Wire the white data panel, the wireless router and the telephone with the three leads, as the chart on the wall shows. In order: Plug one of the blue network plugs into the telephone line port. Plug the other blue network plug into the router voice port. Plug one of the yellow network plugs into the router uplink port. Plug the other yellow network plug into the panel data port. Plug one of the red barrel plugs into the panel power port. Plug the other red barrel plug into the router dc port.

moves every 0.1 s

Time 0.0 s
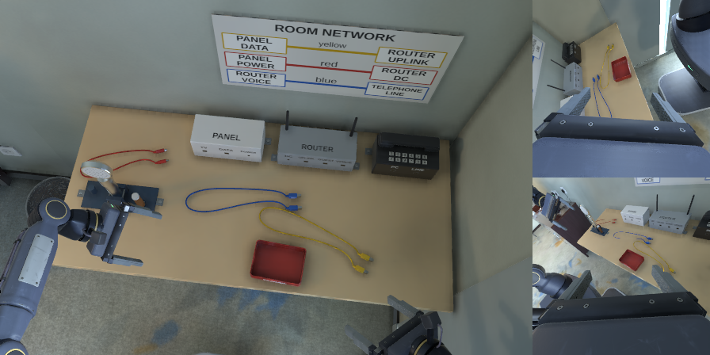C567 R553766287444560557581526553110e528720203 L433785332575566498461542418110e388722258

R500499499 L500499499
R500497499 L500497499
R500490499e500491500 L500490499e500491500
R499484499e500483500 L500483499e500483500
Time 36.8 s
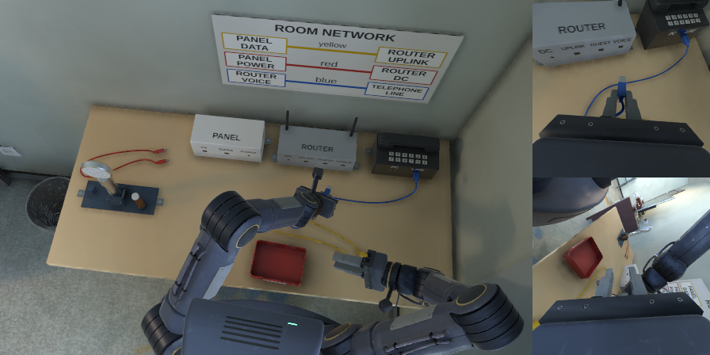C567 R544816327410529533482407532028e597726281 L545843382534581547589487456014e486733327

L524518530505483505500e533534511
L523519529506483505500e536538507
L520519526507484504500e535539504
L516519523507486503500
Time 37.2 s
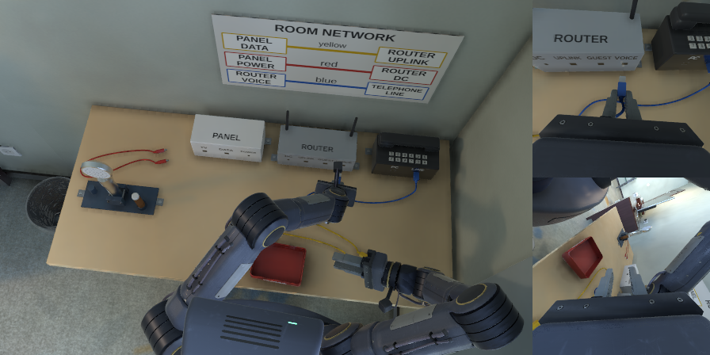C567 R544816327410529533482407532028e597726281 L554851394516579559598497478014e499748331

L511518520505489502500
L507517516503494501500
L503512510
hold
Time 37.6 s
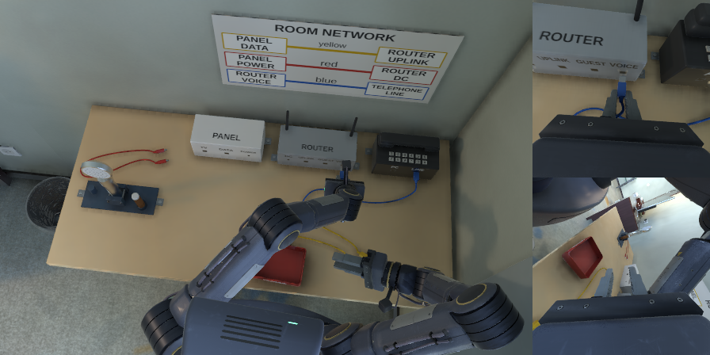C567 R544816327410529533482407532028e597726281 L558858401507577564599500489014e506759333

hold
L499499499500500500500
hold
hold
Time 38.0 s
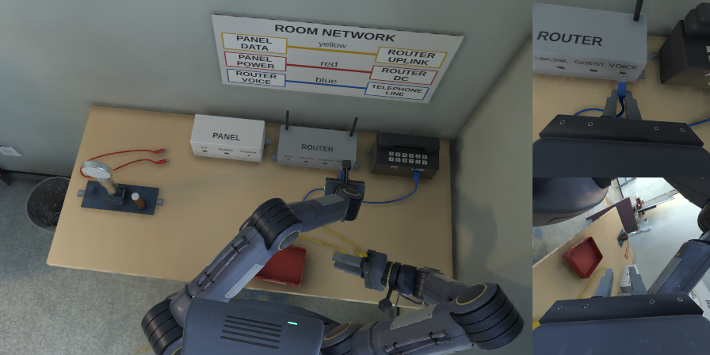C567 R544816327410529533482407532028e597726281 L558859401508577564599500489014e506760333

hold
L499499500
L499499501
L499499502
L499499503
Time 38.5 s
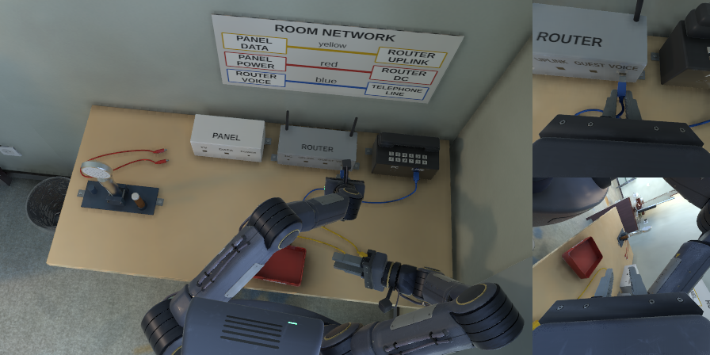C567 R544816327410529533482407532028e597726281 L558859402508577564599500488014e505760333

L500499504
L500499505
L500499505
L499499505
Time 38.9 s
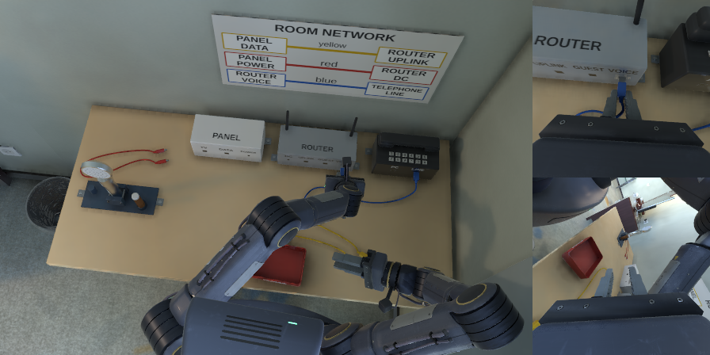C567 R544816327410529533482407532028e597726281 L559859404507577564599500489014e505761334

L499499505
L499499506
L500499507
L500499507
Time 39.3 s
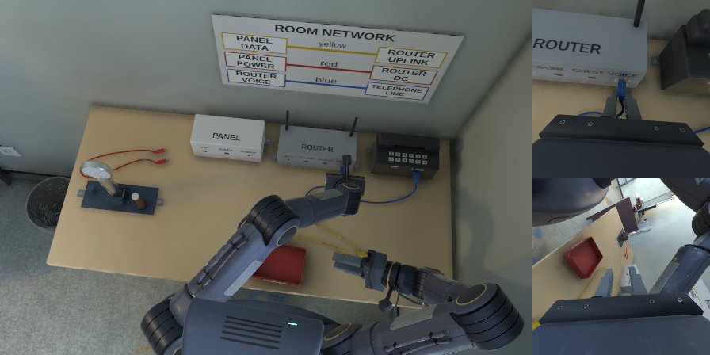C567 R544816327410529533482407532028e597726281 L559859405507577563599500489014e504762336

L500499508
L500499510501501500500
hold
hold
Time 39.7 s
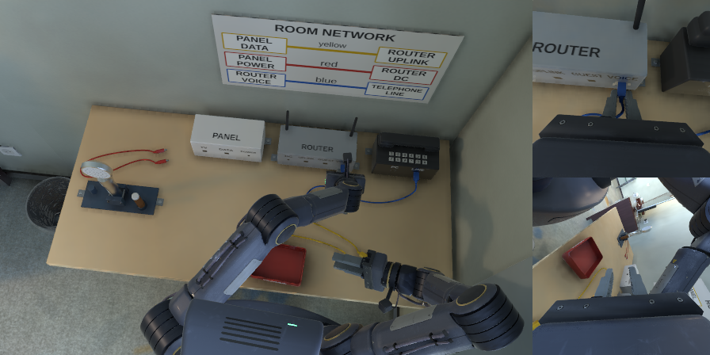C567 R543816327410529533482407532028e597726281 L559859406507577563599500488014e504763337

L499499503500500500500
L499499501500500500515
L499499500
R499499499
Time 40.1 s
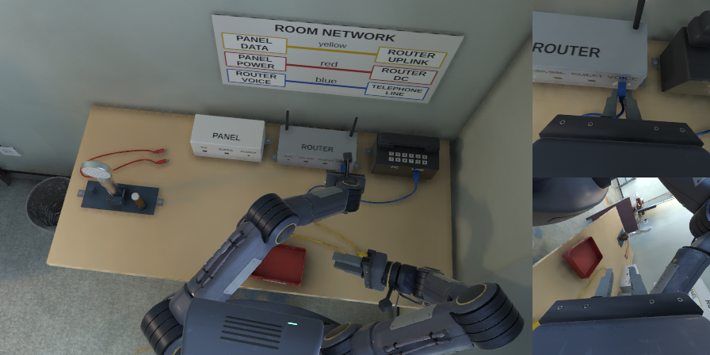C567 R544816327410529533482407532028e597726281 L559859406507577563599501488015e504763337

hold
hold
L499499499
R500500499499500500500 L499497498
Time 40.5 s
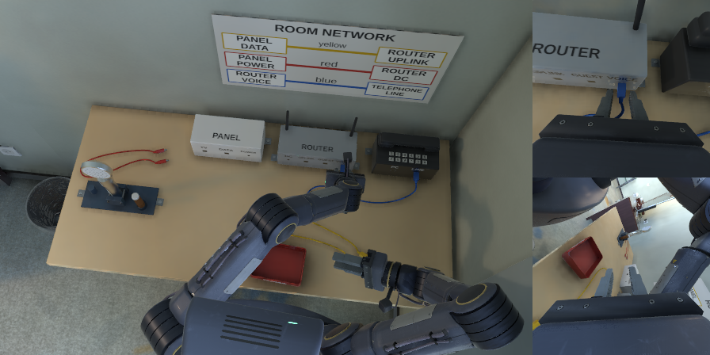C567 R544816327410529533482407532028e597726281 L559859407507577563599501488029e504763337

R503503499496502499500 L499489495
R506505499491503498500 L498480490
R508507499487505497500 L496472483499501498500
R510507499484506496500 L493470478497504497500
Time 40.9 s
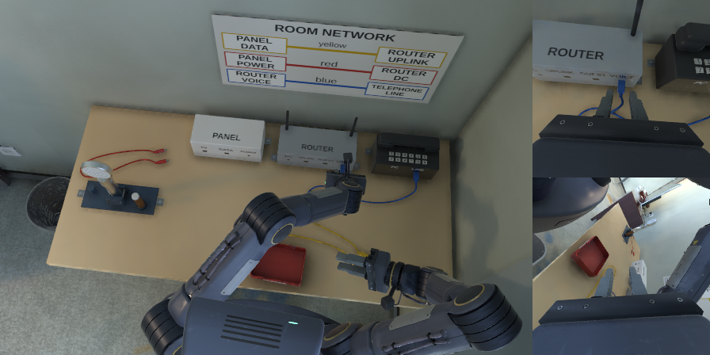C567 R547819327413536533481413546028e595725280 L558850402509578562599499487029e502756335

R511508499483507496500 L492472479495507494500
R512508499483507496500 L492476481494510492500
R512509499483508496500 L491479483493511491500
R514509499482509495500 L491479482492512491500
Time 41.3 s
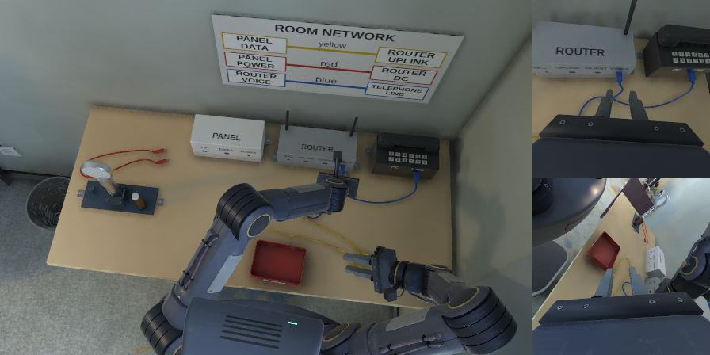C567 R552822327419549531483428567028e592722278 L555841394526581553596487474029e490743334

R515510499483510495500 L489480482492512491500
R515510499483510495500 L489480482493512491500
R515511499484510495500 L489480482493511491500
R516512499484511495500 L489479482493511490500
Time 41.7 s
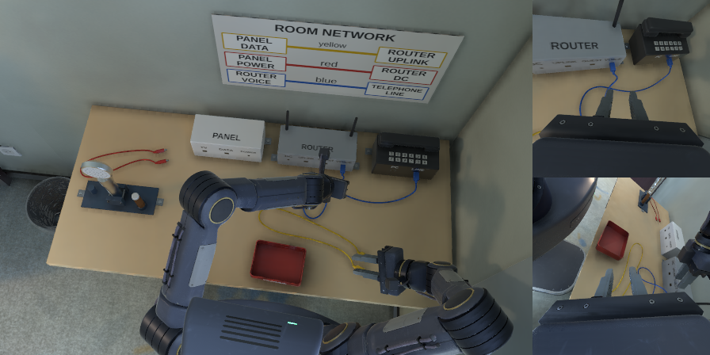C567 R559827327427561529490448585028e589720278 L551833387544581539588472461029e472736339

R516513499485512495500 L488480483493512490500
R516513499485512495500 L488481483493512490500
R515513500486512495500 L488482484493512490500
R514513500486512495500 L489483484494512490500
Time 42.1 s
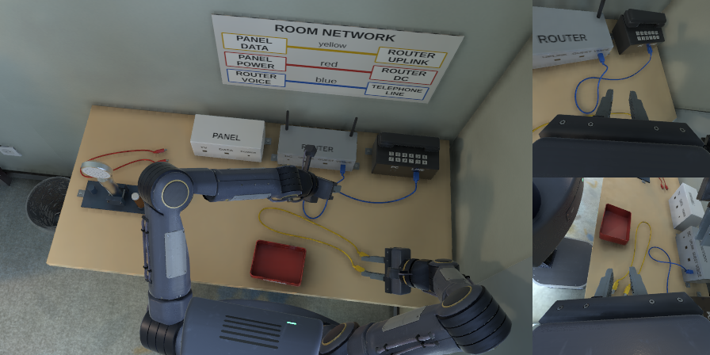C567 R566833327436572527503467594028e589720279 L546825380560577523575456451029e450738346

R514514500486513495500 L489483485494512490500
R514516499487514494500 L490484485493511489500
R512516499488514494500 L492486486493511489500
R511516500488514494500 L493487486494512489500
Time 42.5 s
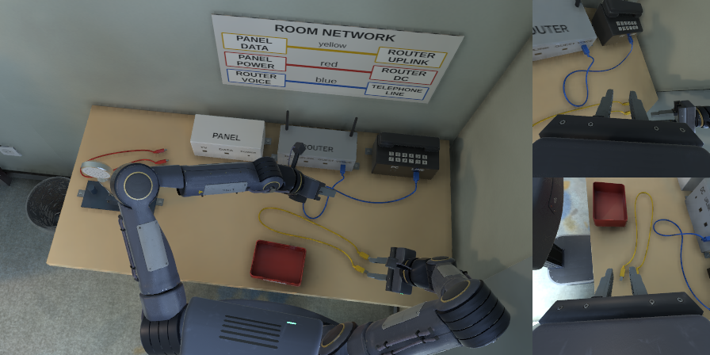C567 R571839327447581524520484597028e589721281 L543819374573568506559442444029e430751353

R510517500488515494500 L495488487494512489500
R509518500488515494500 L496490488494511489500
R507519500489515494500 L498492490495509490500
R505521502491513494500 L499494491496508491500
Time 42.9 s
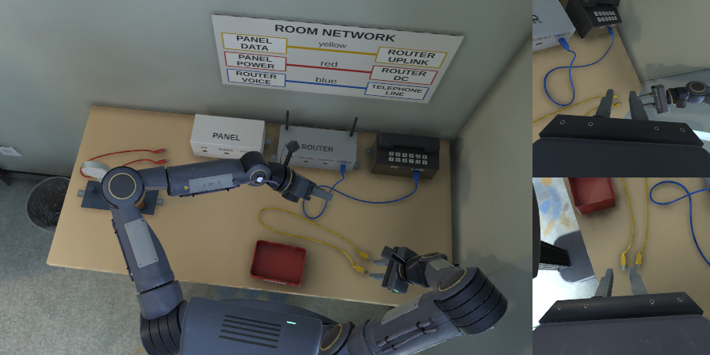C567 R575847328459589520540498592028e590722286 L542815370582556490541430442029e419768357

R501523502494509496500 L503497492497506494500
R498523502497505498500 L506500493498504496500
R498515501 L505501495499502498500
L501500498499501499500
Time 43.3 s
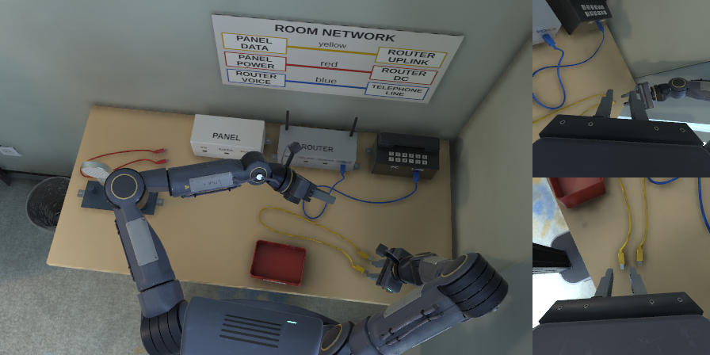C567 R575855329462591519546501589028e594727294 L543815368584552485535427442029e418776359

R499500499 L499499499
hold
R499501500
R496507502
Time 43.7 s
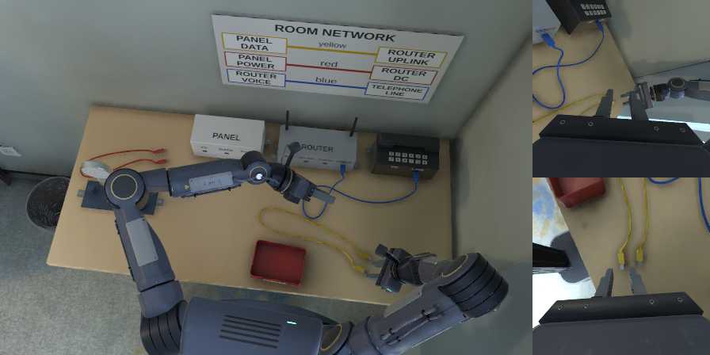C567 R575856329462591519545500589028e594727294 L543815368584552484534426442029e418777359

R492515504
R490520504500501500500
R490520504
R492516503
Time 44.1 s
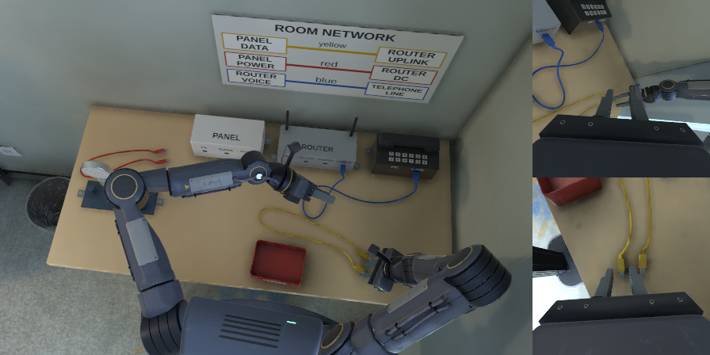C567 R571864331462591519546501589028e599734300 L543815368584552484534426442029e418777359

R494512503
R497507501
hold
hold
